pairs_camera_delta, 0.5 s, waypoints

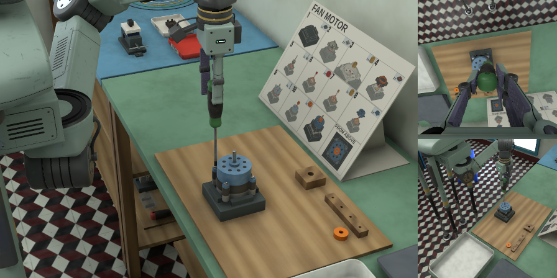R 11 -96 1209, 0 84 55, -23 -53 81, 31. Base. Camera 864, 0 -83 -55

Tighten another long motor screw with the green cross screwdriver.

position x=+0 y=+1 z=+3 rotation rx=+0.2 ry=+25.8 rz=+17.0 grip=-9 | base forward=+0 left=+0 turn_left=+0.0
